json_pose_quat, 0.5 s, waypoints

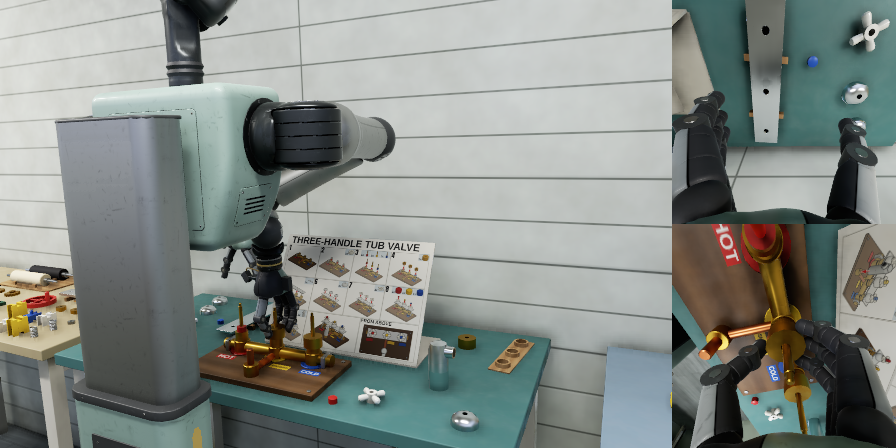R 310 12 90, 5 -1 -100, 99 -13 5, 39, tips 0 -27 145, 23 22 146, 0 29 147, -23 19 145. L 537 269 135, 1 0 -100, 8 100 0, 126, tips 0 76 145, 23 -73 146, 0 -74 147, -23 -75 147. Base. Camera -732 -697 545, 88 45 -17, 45 -89 -4
{"right": {"position": [0.310, 0.012, 0.090], "rotation": [0.022, 0.751, 0.660, 0.014], "gripper": 0.039, "thumb": [0.000, -0.027, 0.145], "index": [0.023, 0.022, 0.146], "middle": [0.000, 0.029, 0.147], "ring": [-0.023, 0.019, 0.145]}, "left": {"position": [0.537, 0.269, 0.135], "rotation": [0.005, 0.042, 0.999, 0.000], "gripper": 0.126, "thumb": [0.000, 0.076, 0.145], "index": [0.023, -0.073, 0.146], "middle": [0.000, -0.074, 0.147], "ring": [-0.023, -0.075, 0.147]}, "base": [0.000, 0.000, 0.000]}

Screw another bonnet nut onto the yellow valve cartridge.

{"right": {"position": [0.310, 0.011, 0.085], "rotation": [0.022, 0.751, 0.660, 0.015], "gripper": 0.024, "thumb": [0.000, -0.017, 0.143], "index": [0.023, 0.018, 0.145], "middle": [0.000, 0.015, 0.143]}, "left": {"rotation": [0.005, 0.042, 0.999, 0.001], "thumb": [0.000, 0.075, 0.145], "index": [0.023, -0.074, 0.146], "ring": [-0.023, -0.074, 0.147]}}
